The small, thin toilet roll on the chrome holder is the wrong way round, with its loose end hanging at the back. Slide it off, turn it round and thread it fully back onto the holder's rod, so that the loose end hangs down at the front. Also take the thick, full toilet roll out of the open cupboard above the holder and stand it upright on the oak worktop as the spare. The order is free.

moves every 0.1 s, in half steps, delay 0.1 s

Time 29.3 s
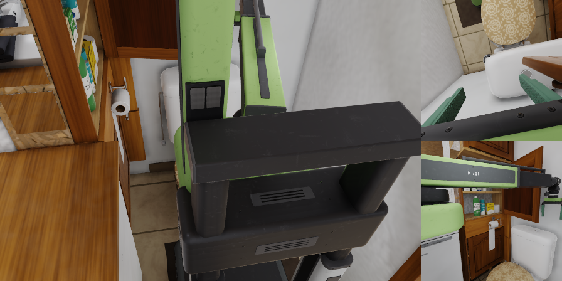C545 R542699611500600500402500482110e541632586

hold
R506500499
R518500500
R533500490500492500500
R545500476500478500500
R544500454500456498500
R535500434500432498500
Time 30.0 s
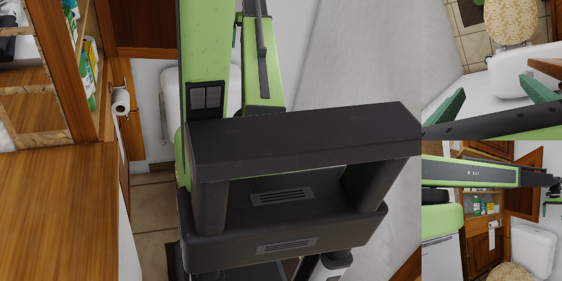C545 R547699609500600500403500476110e546632583

R513500415500418500500
R491500402497414504500
R462500393494424509500
R431498386491436517500
R404496387489448522500
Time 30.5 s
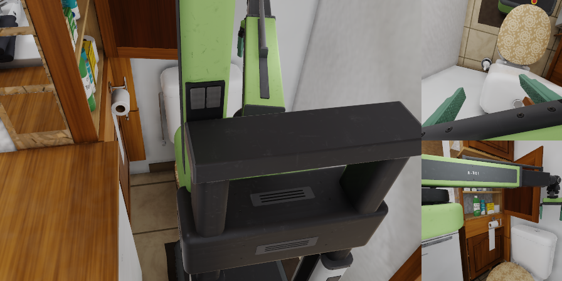C545 R548699594499600500424499435110e546632570

R383492391488458528500
R371490401494462531500
R363486410497464536500
R359482421505466538500
R356478433511466539500
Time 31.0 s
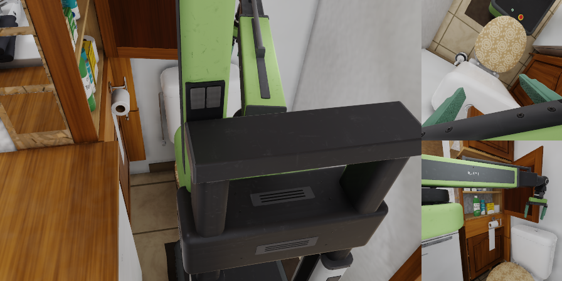C545 R526698574483598493449485415110e537632554

R354476447515468540500
R348472462517470538500
R342470473515470536500
R336468482513472535500
R334464486510472534500
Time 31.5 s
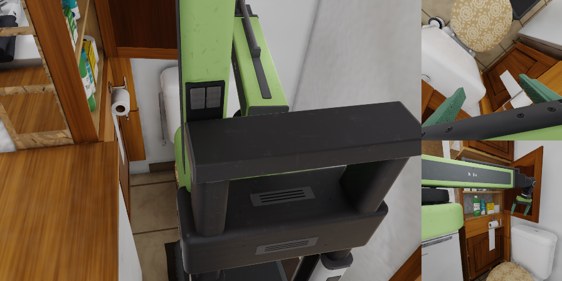C545 R494693564459591495475484404110e522632542

R331462487510472534500
R333460488510472534500
R333458488510474534500
R335454488510474534500
R338452486510474534500
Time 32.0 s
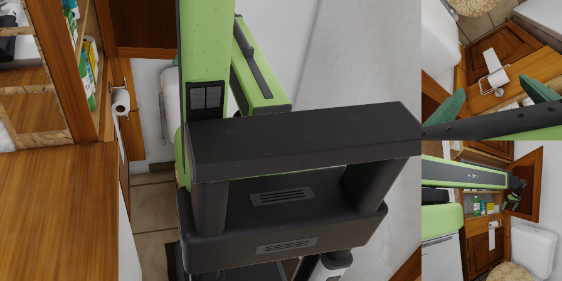C545 R463686562442581492497488401110e505632543

R341450487511476535500
R348450486511478535500
R366454488510480531500
R394462491509484524500
R430472494505490517500
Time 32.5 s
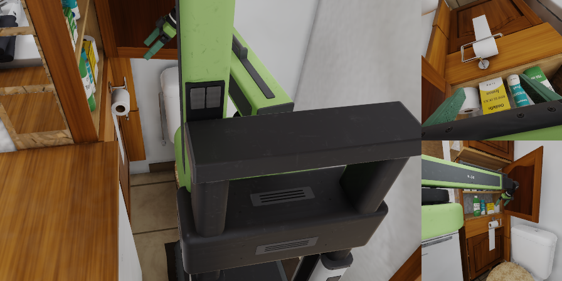C545 R434678559428568487515497401110e489632545

hold
hold
R494496501
hold
hold
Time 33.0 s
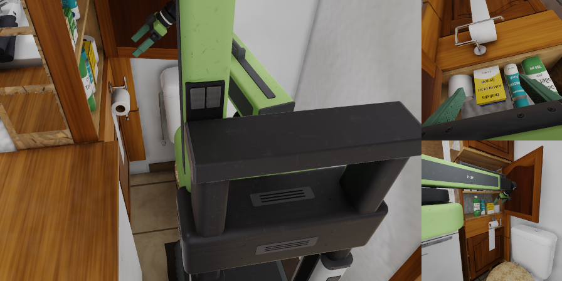C545 R427675559425564486518500402110e486632545

hold
R500502500
R500510500e500510498
R500520500e500520498
R500534500e500534498
R500546500e500546498
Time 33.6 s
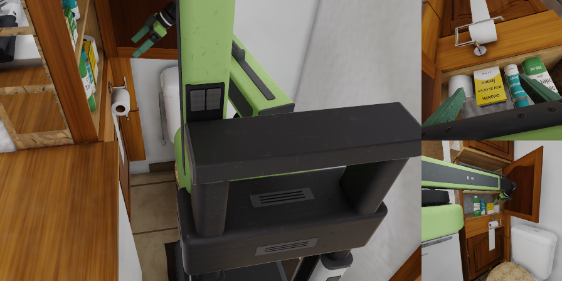C545 R427677559425564486518500402110e486634545

R500558500e498554498
R500568500e496560497
R500576500e494562497
R500576500e494562499
R500572500e496562499
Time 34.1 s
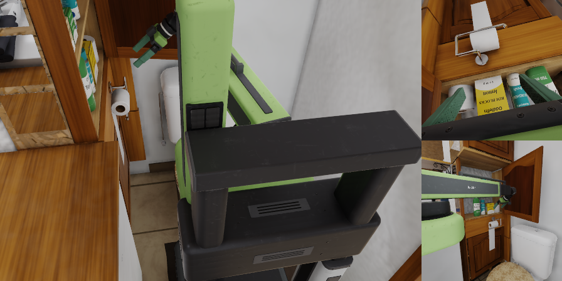C545 R427688559426565486518500402110e486643545

R500570500e498562500
R500570500e498562500
R500568500e500562500
R500568500e500562500
R500568500e500562500
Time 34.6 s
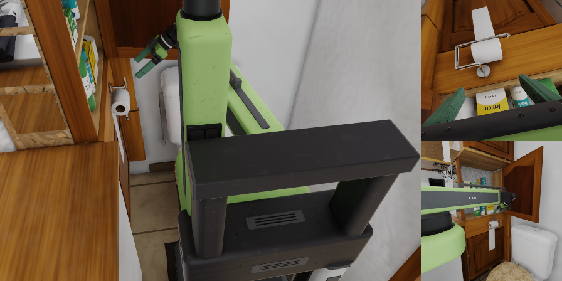C545 R427701559426566486518500402110e486656545

R500568500e500562500
R500568500e500562500
R500570500e498562500
R500570502e500562500
R500570502e498562500
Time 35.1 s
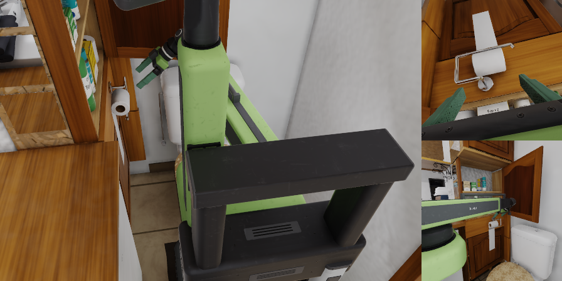C545 R427713559426566486518500402110e486668545

R500570500e500562500
R500568500e500562498
R500568500e500562498
R500568500e500562498
R500566500e500562498
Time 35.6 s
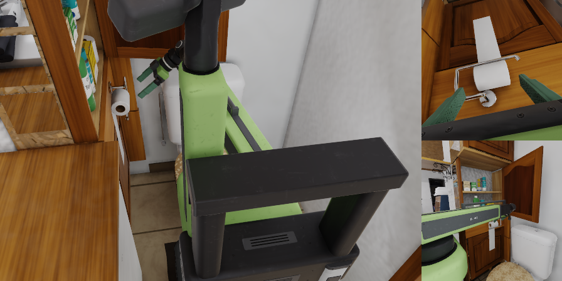C545 R427726559426566486518500402110e486681545

R500562500e502562498
R500554500e506560499
R500542500e504546499
R502526500e504530499
hold
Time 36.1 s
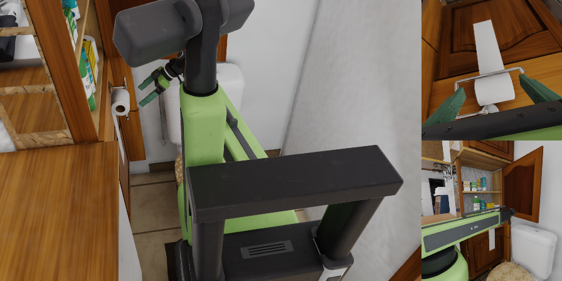C545 R427737559425564486518500402110e486694545

hold
R500502500
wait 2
R490500498
R478500496
R463500493
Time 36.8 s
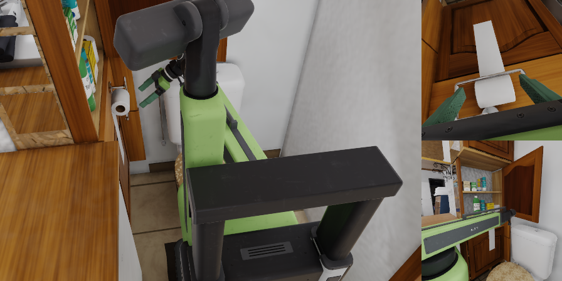C545 R427737559425564486518500402110e485694545

R449498490
R443498489
R441498488
R443498489
R447498490
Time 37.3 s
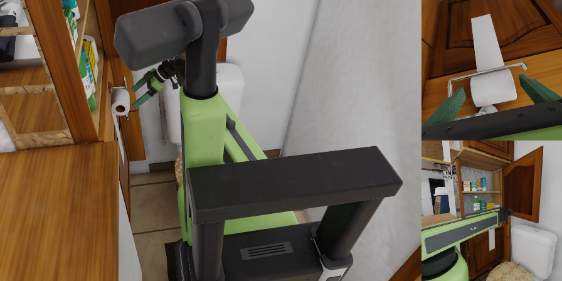C545 R417737557425564486518499402110e477694544

R457498492
R467500493
hold
hold
R496498499
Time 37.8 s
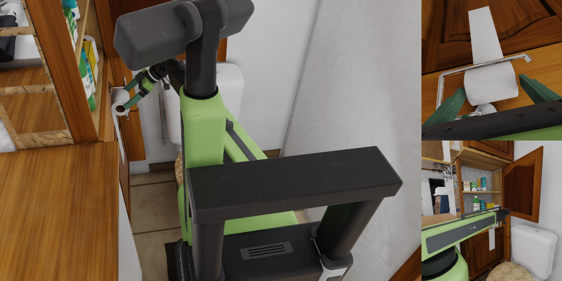C545 R410737556425564486518499402110e471694543

hold
hold
hold
R500500500502500500497
hold
R500500500500500500497
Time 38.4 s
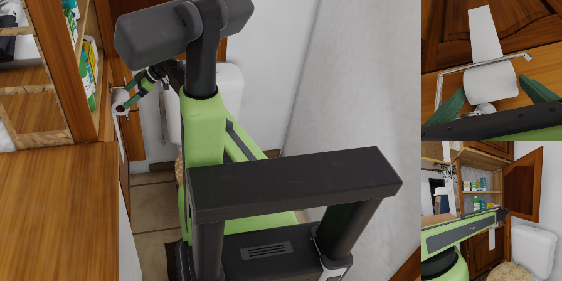C545 R409737556425564486518500402107e471694543

hold
R500500500500500500497
hold
R500500500500500500497
hold
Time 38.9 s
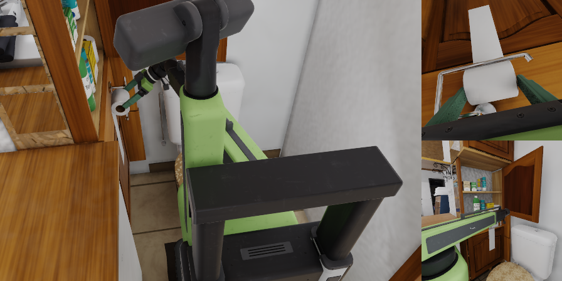C545 R409737556425564486518500402098e471694543

R500500500500500500497
hold
hold
R500500500500500500497
hold
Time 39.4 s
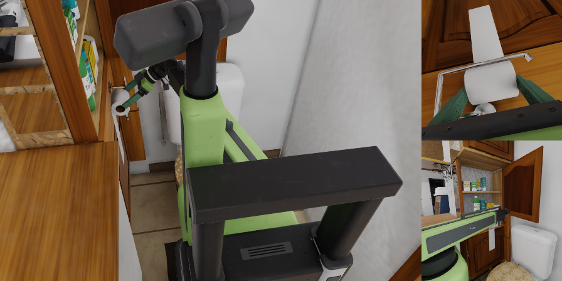C545 R409737556425564486518500402096e471694543

hold
R500500500500500500497
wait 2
R502498500500500502497
R505494497
R510492490499500504500
R514488478499500506500
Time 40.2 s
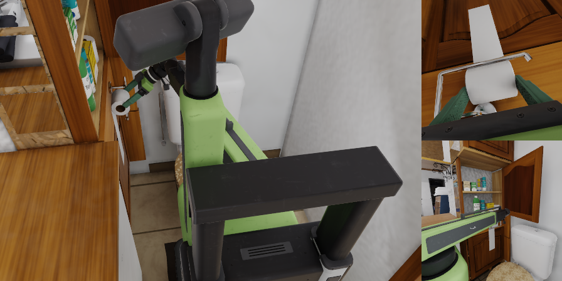C545 R410737555424564486518500402092e472694543

R518486469498500508497
R520482461498500510500
R521476457497500514500
R521470453497500516500
R524470440497500516500
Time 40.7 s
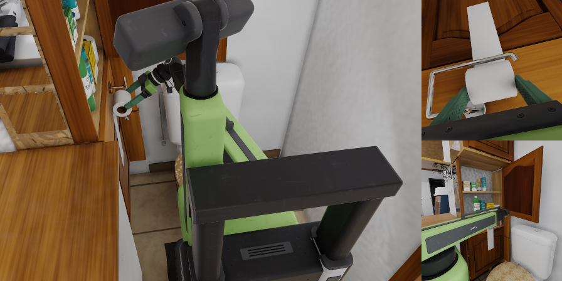C545 R413734549420559486518500402091e477694537

R528476422498498512500
R532484398498496508500
R537492385497492504500
R540502377498482500500
R542516380496472491500
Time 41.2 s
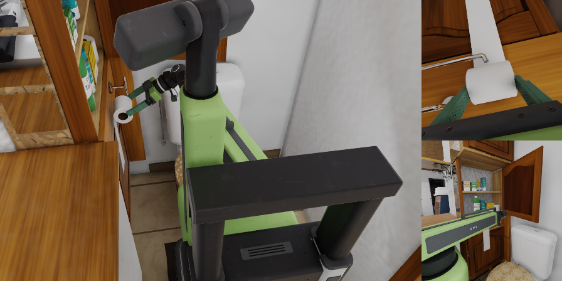C545 R419730532417553483520500402091e484694522

R544550401492476470500
R545584425490488447500
R544612454488510426500
R542620474490532415500
R537612489491556411500
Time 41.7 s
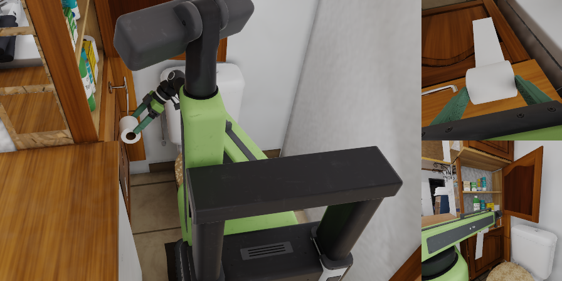C545 R427743515436572474525487404091e483694512

R531594498495574413500
R524568503490592425500
R515546505488608438500
R509530504485620450500
R503520505486628458500
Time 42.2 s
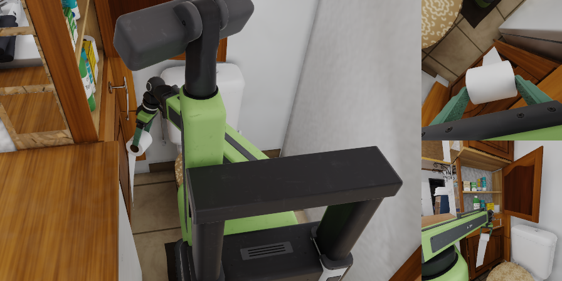C545 R432758514471595491463480409091e468694502

R502514502484632468500
R500508502482634476500
R502504502483634484500
R500502502482634490500
R500500500480632496500
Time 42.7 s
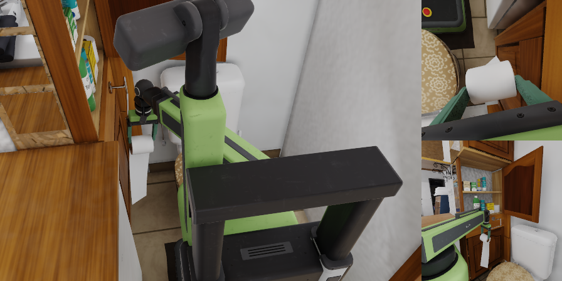C545 R432761515486599497404486474091e459694499

R500498500477630502500
R498492502469626510500
R493484503463620521500
R489472504453610530500
R485460505446600536500
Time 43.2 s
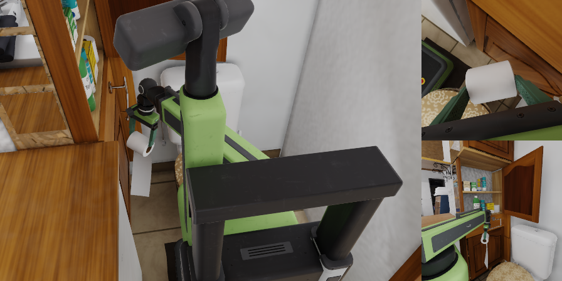C545 R431759515477597494419485557091e462694500

R476442508441584543500
R467426512441566550500
R465424511450548547500
R469432510462532539500
R480452506475518526500
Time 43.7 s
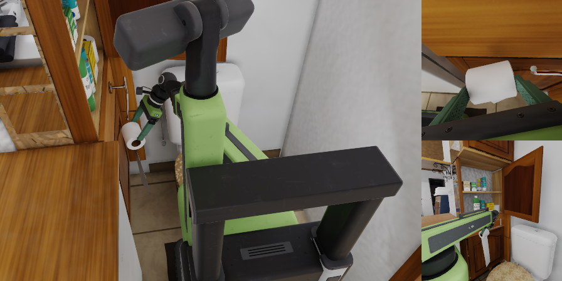C545 R426748517444580480461496592091e476694509

R489472504487510516500
R495488503495504507500
hold
hold
R500500500
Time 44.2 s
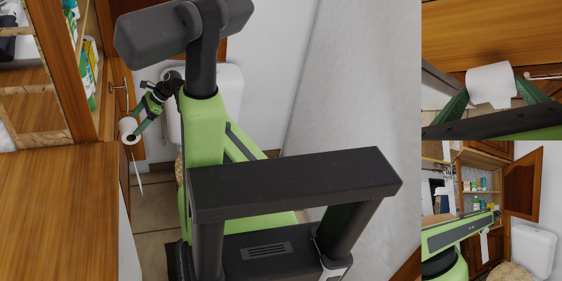C545 R424743517436573477467500594091e480694511

hold
hold
hold
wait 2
R496500509500508500500
R492500519500514500500
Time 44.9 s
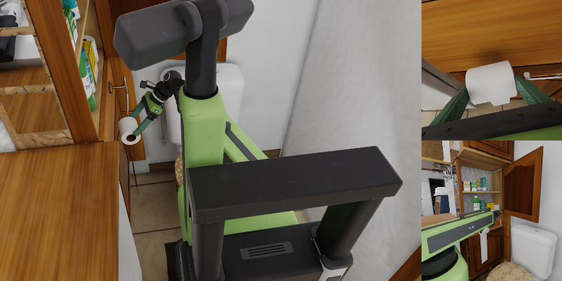C545 R424743517436573477467500594091e480694511

R486500530500522500500
R484500540500524500500
R482500549500522500500
R483500558500516500500
R483500566
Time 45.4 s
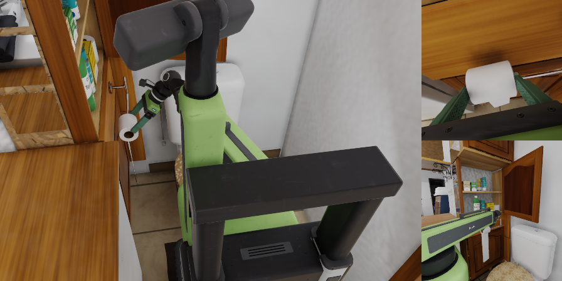C545 R422744523434574485478500598091e479694512

R483500574
R483500584
R482500592
R481500596
R481498598
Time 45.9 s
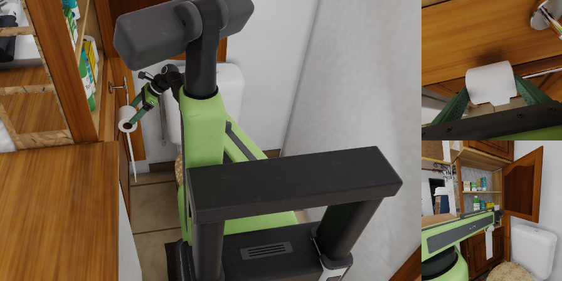C545 R419744538434574487482500598091e476694524

R476498593
R471500584
R465500562
R461500541
R459500521
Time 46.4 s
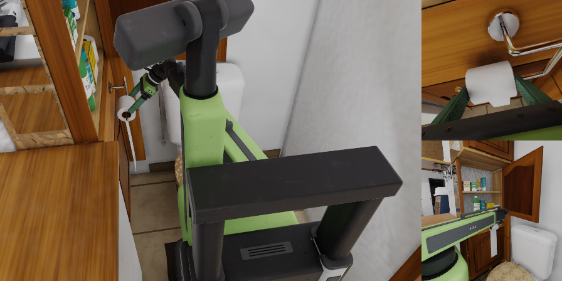C545 R414744555434574487482500598091e470694541

R460500506
R464502497502500498500
R469506494501500496500
R473510495501500494500
R474512495501500494500
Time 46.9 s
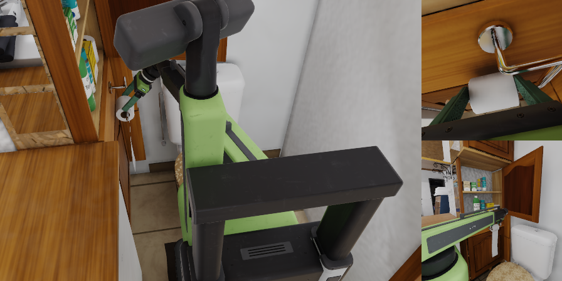C545 R407744557434574488482500598092e464694543

R478512496502500492500
R482512497502500492500
R486512497502500492500
R488512498502500492500
R490512498502500492500
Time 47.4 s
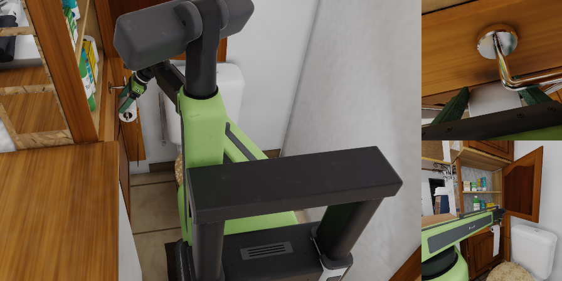C545 R403746556438578488482500598091e458694543

R492510498501500494500
hold
R498504502
hold
hold
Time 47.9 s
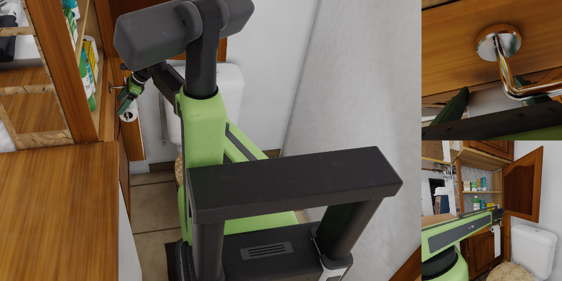C545 R402748556442580489482500598091e455694542

hold
hold
hold
R500500500500500500519
hold
hold
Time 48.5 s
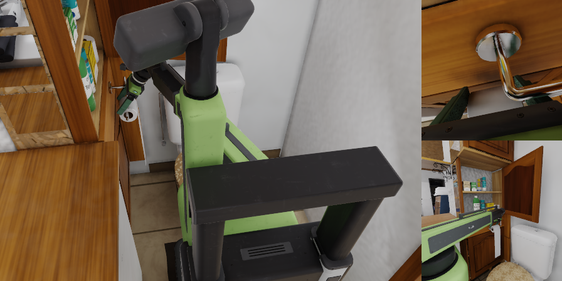C545 R402748556441580489482500598098e455694542

hold
hold
hold
hold
hold
